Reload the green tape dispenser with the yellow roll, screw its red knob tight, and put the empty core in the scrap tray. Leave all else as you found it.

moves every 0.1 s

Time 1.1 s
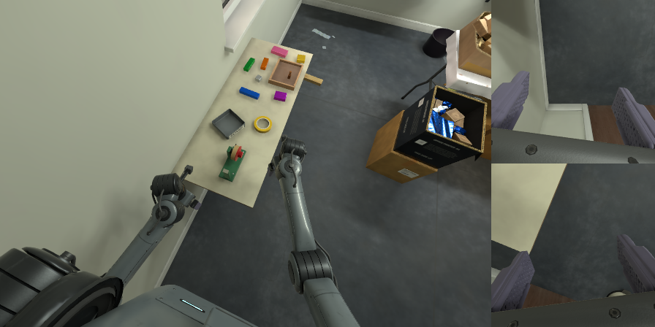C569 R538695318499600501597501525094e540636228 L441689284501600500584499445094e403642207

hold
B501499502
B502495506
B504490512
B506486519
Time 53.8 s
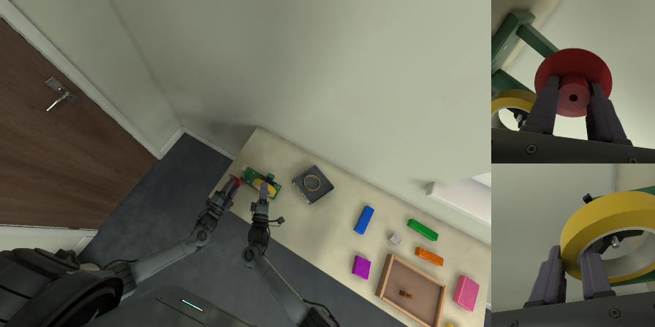C569 R522699303517500599500600500021e546653188 L490708309555500583456415529033e409650219

R502500503
R502500504
R502500505
R503499504
R503499504
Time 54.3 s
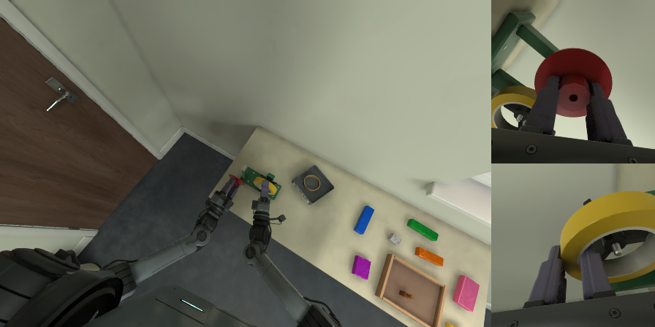C569 R523699305517500599500600500021e546653190 L490708309555500583456415529033e409650219

R503499504
R503499505
R503499505
R503499505
R502499504
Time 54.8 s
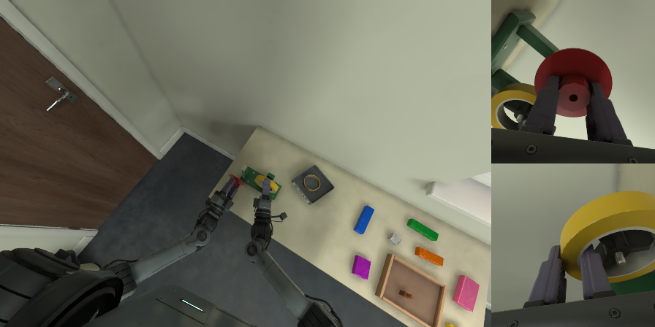C569 R525699307517501599500600500021e547652191 L490708309555500583456415529033e409650219

R502499504
R502499504
hold
R501499501
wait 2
R501499501501500500510
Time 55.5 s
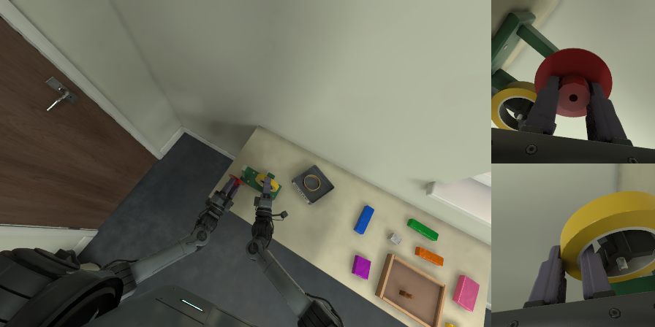C569 R525699308517500599500600500021e547652192 L490708309555500583456415529033e409650219

hold
hold
hold
hold
R499501500
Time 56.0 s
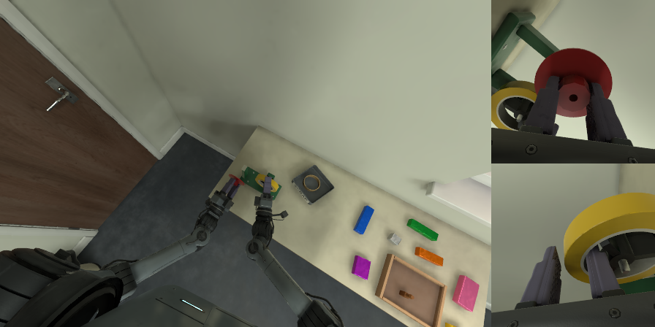C569 R526699308517500599500600500031e547652192 L490708309555500583456415529033e409650219

R498501498
R496500495
R493500489
R490501483
R492500475
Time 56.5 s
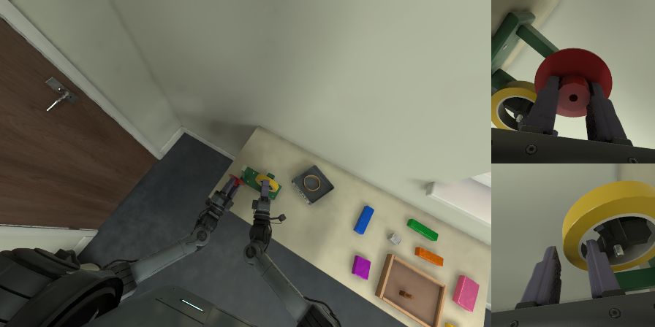C569 R522699304517500599500600500031e546653189 L490708309555500583456415529033e409650219

R499498466
R508499459e520500472 L504500498
R516498455 L511501493
R523496456500499499500 L520502488
R529495459500497499500 L531502481
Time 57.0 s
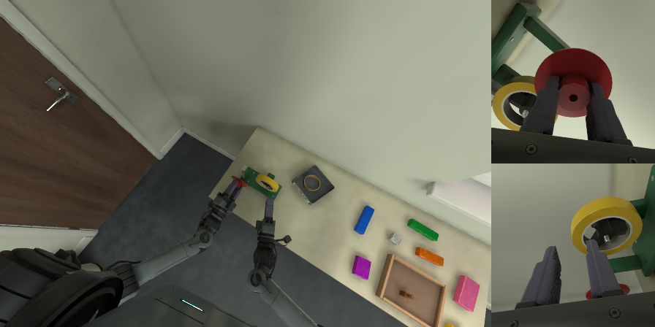C569 R527698282516500599500600500031e558652172 L494709306555500583456415530033e412650218

R533496463500496500500 L538503478
R535496467501496500500 L540503479
R530497473501496500500 L537503485
R521498482 L532503493
R512498490500499500500 L525502499
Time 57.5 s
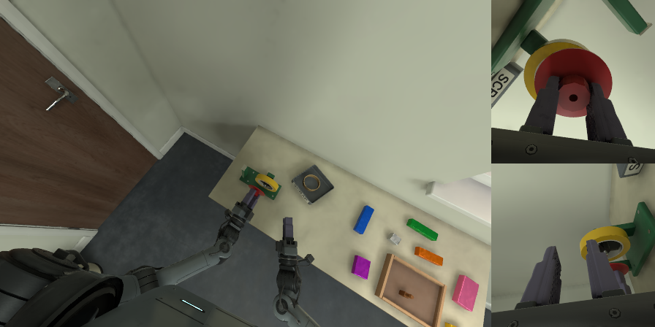C569 R543696265510500600500600500031e575644160 L514710296555500583456415529033e428652216

R504499497 L516502502
L509501501
L503500501
hold
hold
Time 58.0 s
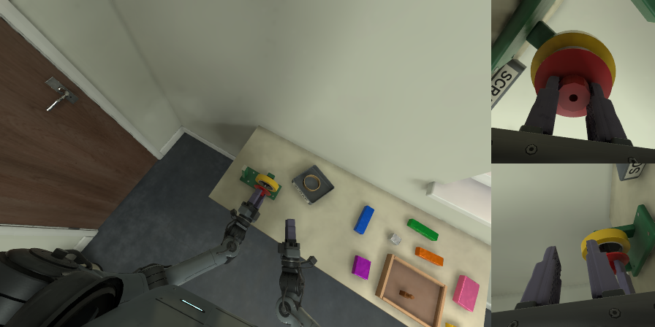C569 R544696264509500600500600500031e577643159 L519711296555500583456415529033e432652217

L502500502
L504499504
L505499507
L505499508
L505499507
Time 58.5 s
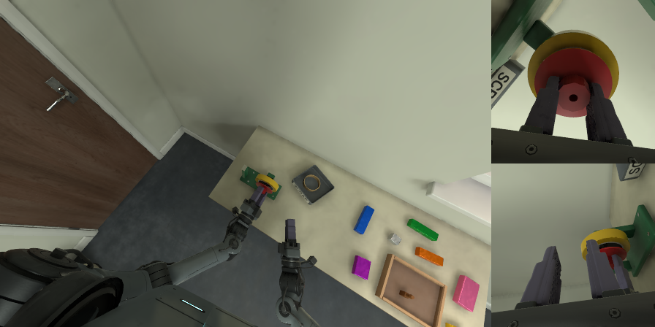C569 R544696264509500600500600500031e577643159 L522710299555500583456415529033e434652218

L504500506
L503501505
L502500504501500502500
L501500502508500513500
L501501501516500526500
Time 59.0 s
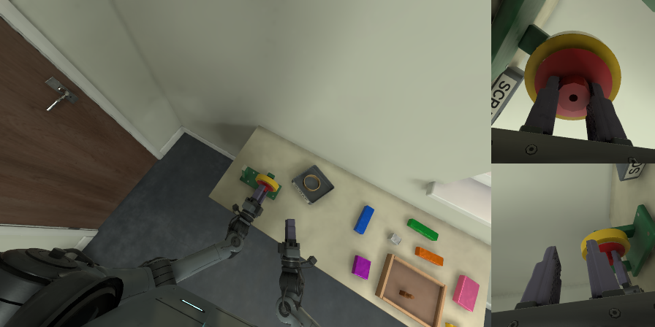C569 R544696264509500600500600500031e577643159 L523710301555500583468408521033e436652221

L501500501523500537500
L501500501527500544500
L501500501529500546500
L501500501529500546500
L501499501529500546500
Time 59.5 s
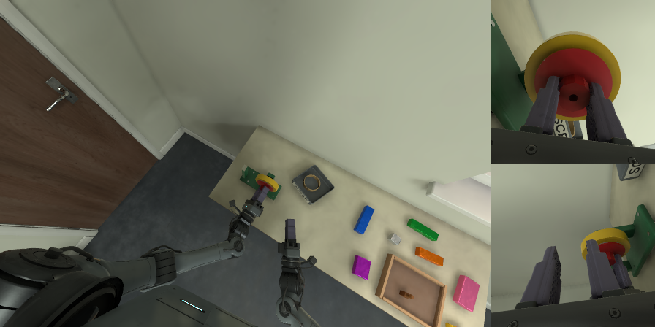C569 R544696264509500600500600500031e577643159 L523711301555500584546417470033e436653228

L501499501530500547500
L501499501530501547500
L501499501529501546500
L501498500529500546500
L501498500529501545500
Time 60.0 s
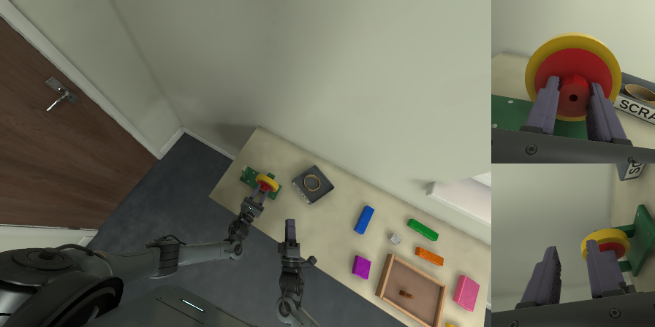C569 R544696264509500600500600500031e577643159 L522711301555501584583507445033e438653236

L501498499525501539500
L501498499521501532500
L501498499512501518500
L501498499504501505500
hold
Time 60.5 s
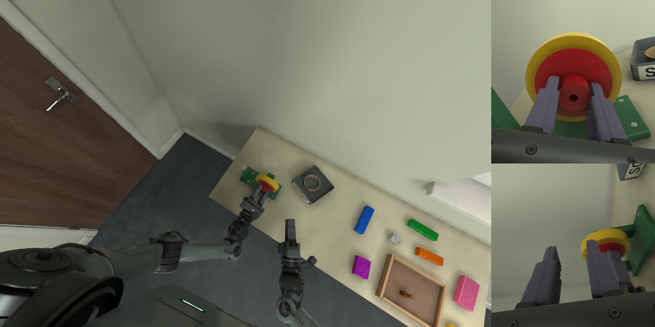C569 R544696264509500600500600500031e577643159 L522711301555501584572551453033e439652239

hold
L500500500500500500500
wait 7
L500500500500500500510
L500500500500500500508
hold
hold
hold
hold
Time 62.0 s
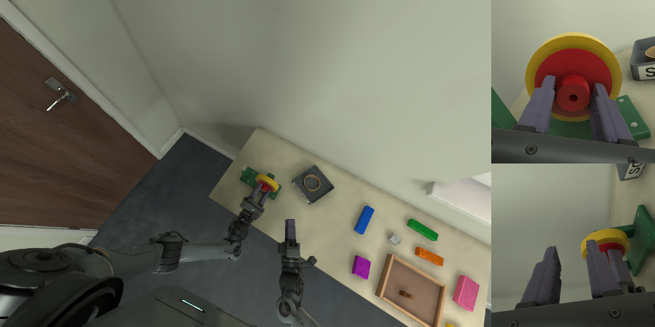C569 R544696264509500600500600500031e577643159 L522711301555501584572551453041e439652239

L500500500498500497500
L501499499491501484500
L501499499483501471500
L501500499476500462500
L500500499473500457500
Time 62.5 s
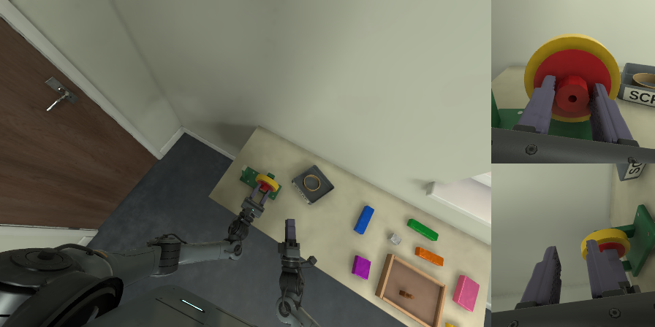C569 R544696264509500600500600500031e577643159 L523711301555500583583508445041e438653236

L500499500471500455500
L500500500471500454500
L499500500471500454500
L500500499471500454500
L500500500471500454500
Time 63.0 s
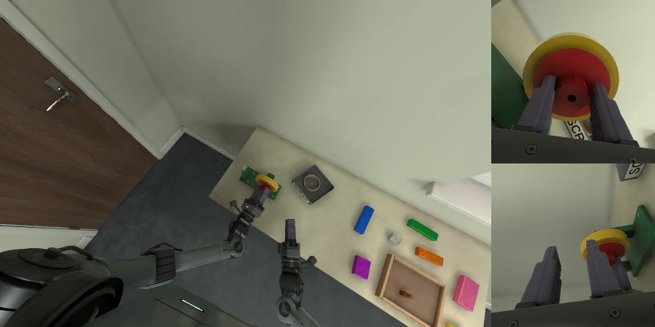C569 R544696264509500600500600500031e577643159 L523711301555500583547418469041e436653229

L500500500471500454500
L500500500471500454500
L500500500472500456480
L500500500475500461500
L500500500482500472500
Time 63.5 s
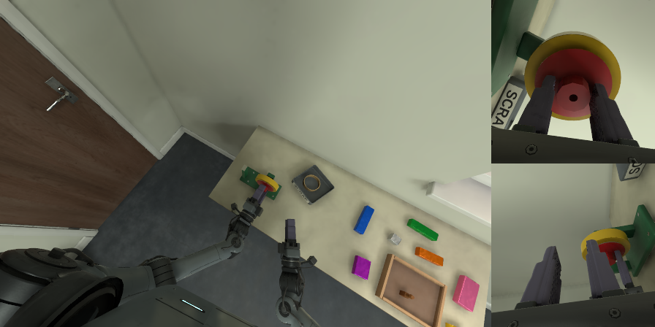C569 R544696264509500600500600500031e577643159 L523711301555500584468407521041e436653221

L500500500499500498500
L500500500514500523500
L500500500524500538500
L500500500528500544500
L500500500529500546500
